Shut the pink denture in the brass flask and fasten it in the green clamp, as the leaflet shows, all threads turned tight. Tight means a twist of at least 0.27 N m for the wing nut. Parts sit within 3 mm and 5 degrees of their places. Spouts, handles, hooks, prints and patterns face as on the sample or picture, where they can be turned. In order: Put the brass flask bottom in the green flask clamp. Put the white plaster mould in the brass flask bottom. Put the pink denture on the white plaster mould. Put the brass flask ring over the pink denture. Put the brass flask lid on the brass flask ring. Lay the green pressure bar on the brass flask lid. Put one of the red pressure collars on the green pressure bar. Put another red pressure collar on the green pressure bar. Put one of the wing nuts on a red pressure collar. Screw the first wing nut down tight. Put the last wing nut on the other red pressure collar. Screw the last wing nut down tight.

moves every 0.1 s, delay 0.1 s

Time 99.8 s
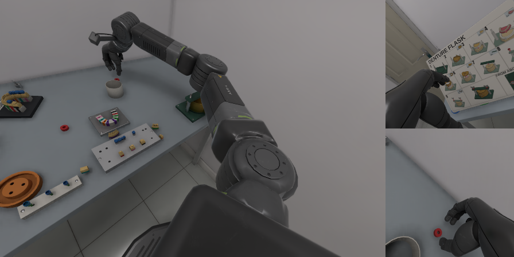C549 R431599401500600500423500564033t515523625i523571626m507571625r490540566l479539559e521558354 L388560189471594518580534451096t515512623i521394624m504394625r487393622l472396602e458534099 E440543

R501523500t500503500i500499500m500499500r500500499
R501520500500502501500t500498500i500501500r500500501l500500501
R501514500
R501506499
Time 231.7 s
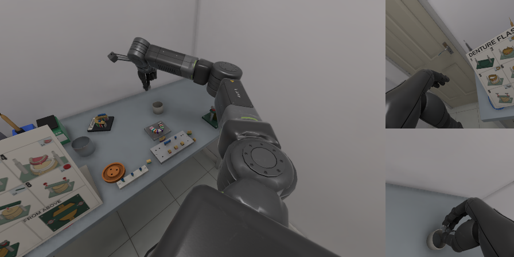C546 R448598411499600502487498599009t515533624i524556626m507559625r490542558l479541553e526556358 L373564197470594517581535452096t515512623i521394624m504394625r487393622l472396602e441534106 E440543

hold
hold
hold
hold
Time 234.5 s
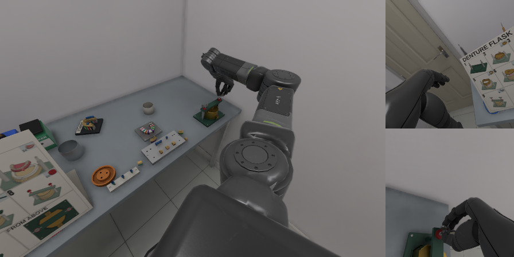C546 R546608424501600503593498537010t514533625i524556626m507559625r490542558l479541553e566554347 L373564197470594517581534452096t515512623i521394624m504394625r487393622l472396602e441534106 E440543

hold
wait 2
R498498499
R497498499
hold
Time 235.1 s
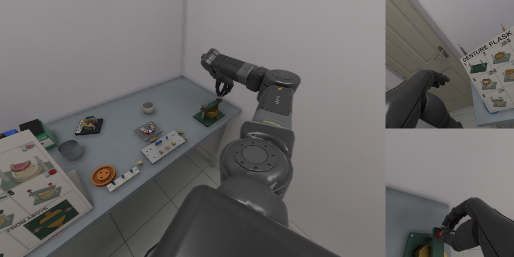C546 R546608424502600503593497537009t514533625i524556626m507559625r490542558l479541553e566554348 L373564197470594517581534452096t515512623i521394624m504394625r487393622l472396602e441534106 E440543

R498499500
hold
hold
R499503500499500500500
R498507500
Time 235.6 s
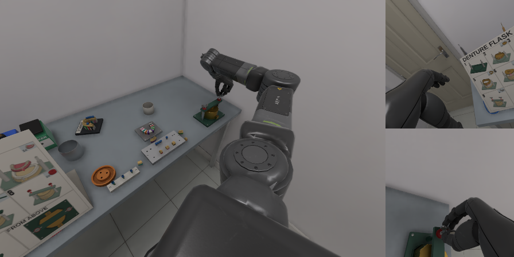C546 R546608424502600503593497537009t514533625i524556626m507559625r490542558l479541553e566554348 L373564197470594517581534452096t515512623i521394624m504394625r487393622l472396602e441534106 E440543

R498508500
R498507500
hold
R499501499
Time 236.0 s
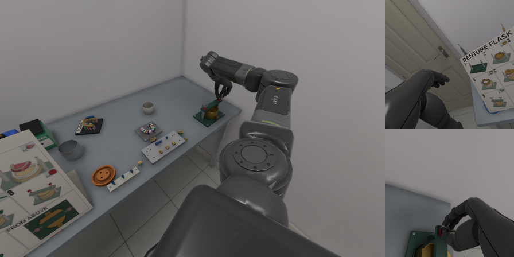C546 R545611424501600502593498537010t514533625i524556626m507559625r490542558l479541553e565554348 L373564197470594517581534452096t515512623i521394624m504394625r487393622l472396602e441534106 E440543

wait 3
Rt501504499i499498499m500498499
Rt500501500i500499500m500499500
Rt500499500i500501500m500501500
Rt500499500i500501500m500502500
R499499500t500498500i500502500m500502500
Rt500498500i500503500m500503500
Rt500495500i500507500m500505500r500500501l500500501
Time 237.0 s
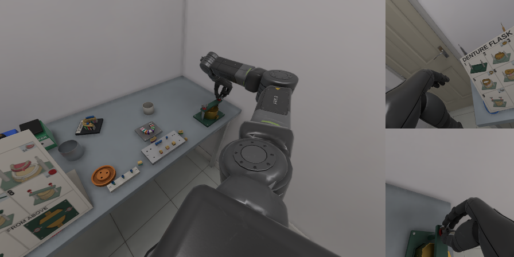C546 R546611424501600502593498537014t515531625i524558626m507561626r490542558l479541553e565554348 L373564197470594517581534452096t515512623i521394624m504394625r487393622l472396602e441534106 E440543

Rt500491500i500512500m500510500r500498503l500499504
Ri500511500r500498504
Rt500496499r500498504l500499504
Rl500499503
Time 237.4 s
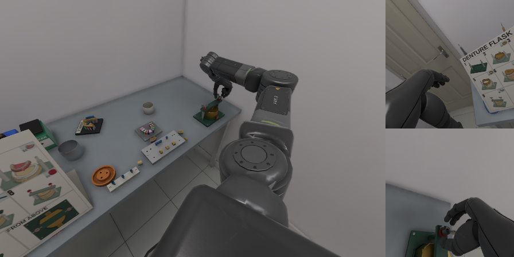C546 R545611424501600502593498537033t514522625i524570626m507571626r490540562l479540557e565554348 L373564197470594517581534452096t515512623i521394624m504394625r487393622l472396602e441534106 E440543

Rr500500502
Rt500499500i500501500m500501500r500500502
R502498501499500500500t500494500i500506500m500506500
R506497502r500501501
R508497502498500501500r500501501
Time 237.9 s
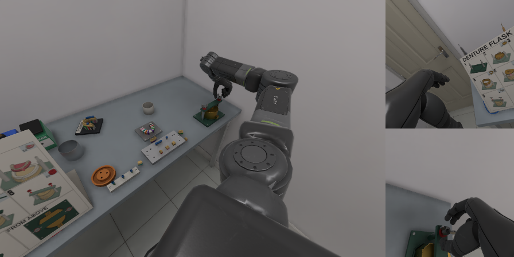C546 R546611424501600502593498537038t514521624i524573626m507573626r490539565l478539559e565554348 L373564197470594517581534452096t515512623i521394624m504394625r487393622l472396602e441534106 E440543

R508497502
R503498504499499501500
R499498507500497500500
R497499511500495500500
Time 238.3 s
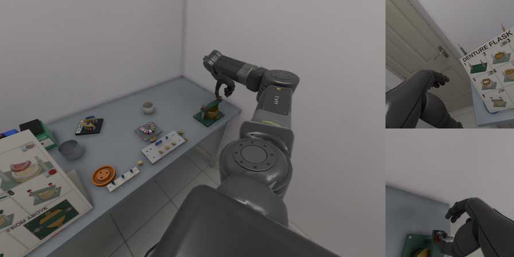C546 R549610425500600500593500537046t514517624i524577626m507578626r490540566l478539559e565554348 L373564197470594517581534452096t515512623i521394624m504394625r487393622l472396602e441534106 E440543

R499499514500493500500
R504499513500492500500
R509499511501492500500
R513499507501493500500t502501500
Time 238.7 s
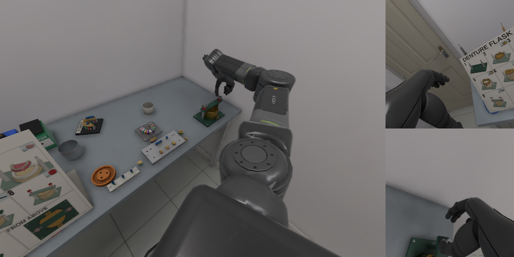C546 R549610430500600499589500545048t514515624i524577626m507578626r490540566l478539559e563555349 L373564197470594517581534452096t515512623i521394624m504394625r487393622l472396602e441534106 E440543

R514499503500493500500t502504500
R513499498500492499500t502506500
R512499494500492499500t501508500e519498489
R510500490500492499500t498510500
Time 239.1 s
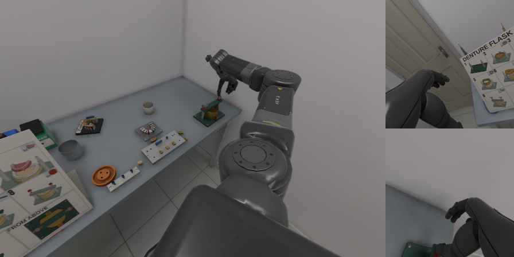C546 R553610432500600500584501555053t518510625i524577626m507578626r490540566l478539559e567553347 L373564197470594517581534452096t515512623i521394624m504394625r487393622l472396602e442534106 E440543

R507500486500493500500t493510500
R503501484500492499500t490509500
R496500485500492499500t488504499
R490500487499492499500t488500499
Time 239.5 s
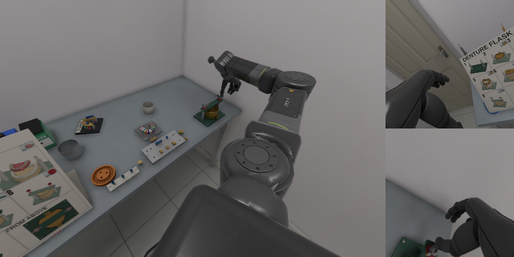C546 R556610428500600500578500563041t522521625i524577626m507578626r490540566l478539559e574552342 L373564197470594517581534452096t515512623i521394624m504394625r487393622l472396602e442533106 E440543

R485500491499491500500t491496499
R482500497500491500500t495493500
R481500502500492500500t499492501
R482500507500492500500t502491501
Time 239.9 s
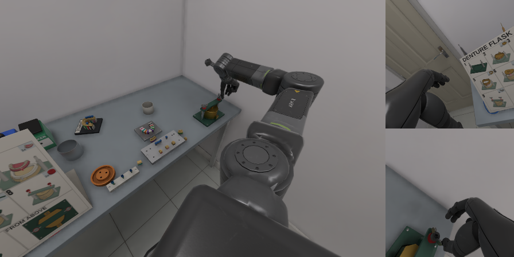C546 R551610425500600500570500571039t509523623i524577626m507578626r490540566l478539559e576551340 L373564197470594517581534452096t515512623i521394624m504394625r487393622l472396602e441534106 E440543

R486499511500492500500t504491501
R490499514500492500500t506492501
R493499516500493500500t507493501
R497500516501493501500t510496501
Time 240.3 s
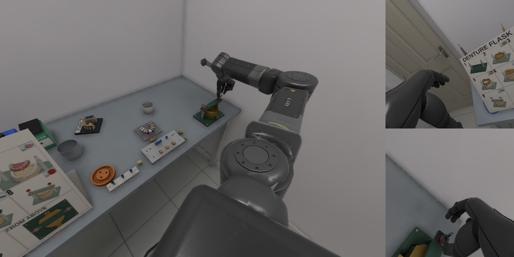C546 R547610428500600499562500579047t507515624i524577626m507578626r490540566l478539559e573552343 L373564197470594517581534452096t515512623i521394624m504394625r487393622l472396602e441534106 E440543

R501500515501492501500t511500501
R507500512501492500500t511504500
R511499508501493500500t510507500
R514499503501493500500t508510500
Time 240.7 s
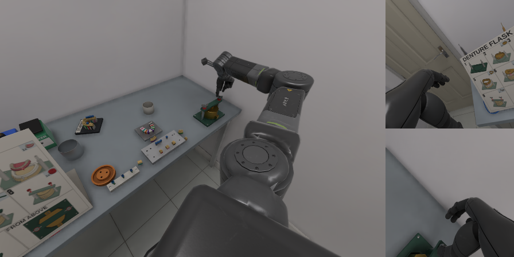C546 R547610434500600499552501585056t514506624i524577626m507578626r490540566l478539559e572552344 L373564197470594518581534452096t515512623i521394624m504394625r487393622l472396602e441534106 E440543

R514499498500493500500t504513500
R512500493500493499500t499515500
R511500490500493499500t496514499e515498488
R508500487500492499500t491511499e516500487
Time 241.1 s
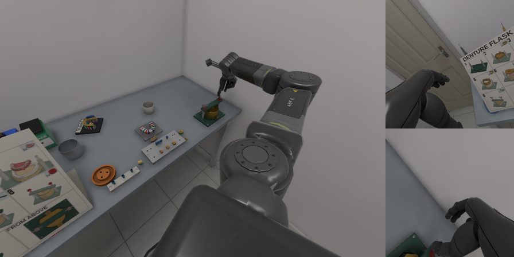C546 R551610433499600500544501590050t528512624i524577626m507578626r490540566l478539559e576551341 L373564197470594517581534452096t515512623i521394624m504394625r487393622l472396602e442534106 E440543

R505501486500492499500t487508500
R500501485500492499500t484502500
R494501486499492499500t483495501
R489501490499492499500t484488502
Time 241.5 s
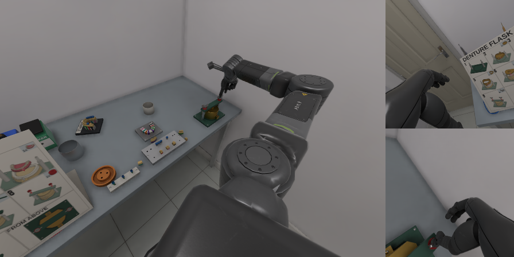C546 R551610429499600501534500594031t526531622i524577626m507578626r490540566l478539559e581551336 L373564197470594517581534452096t515512623i521394624m504394625r487393622l472396602e441534106 E440543

R486501494499492499500t483481503
R485501498499492499500t484475503
R486502502499492499500t488471503
R490503506500493500500t495475502
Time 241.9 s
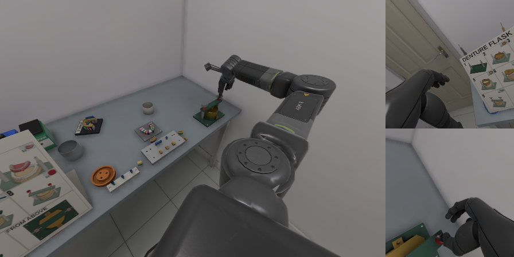C546 R545610427500600500524500597032t511530622i524577626m507578626r490540566l478539559e581551336 L373564197470594517581534452096t515512623i521394624m504394625r487393622l472396602e441534106 E440543

R493503506500495500500t499474502
Rt503475502
R497504499499499500500t506476501
Rt509477501
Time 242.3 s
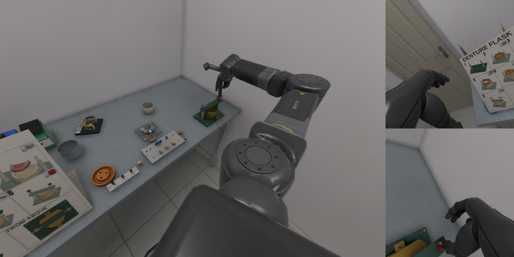C546 R543610430500600500517500599041t503521623i524577626m507578626r490540566l478539559e579551338 L373564197470594517581534452096t515512623i521394624m504394625r487393622l472396602e441534106 E440543

Rt511476501
Rt514476501
R495504498500500500500t516475501
R492504500500498500500t518475501
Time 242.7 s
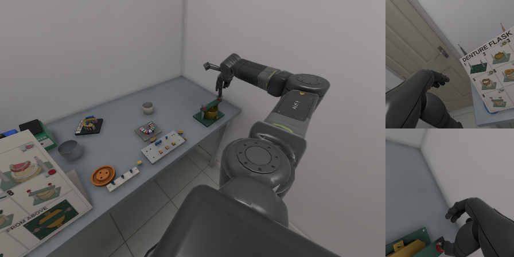C546 R544610431500600500516500599043t505520623i524577626m507578626r490540566l478539559e578551338 L373564197470594517581534452096t515512623i521394624m504394625r487393622l472396602e441534106 E440543

R491504504500496500500t519475500
R491505508500495500500t520476500
R495505510500494501500t522479499
R499505509500493501500t524483499
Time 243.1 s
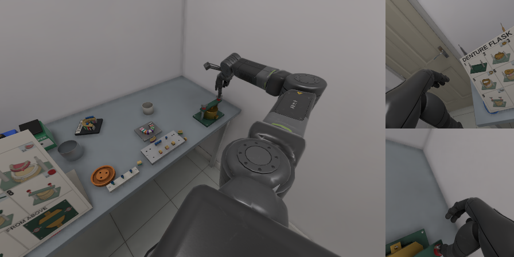C546 R543610433501600500510500599051t506511624i524577626m507578626r490540566l478539559e577552340 L372564197470594517581534452096t515512623i521394624m504394625r487393622l472396602e440534106 E440543

R503504506500493501500t524489499
R506504501501493501500t521495499
R508504497501494501500t518500499
R508504492501494500500t514504499
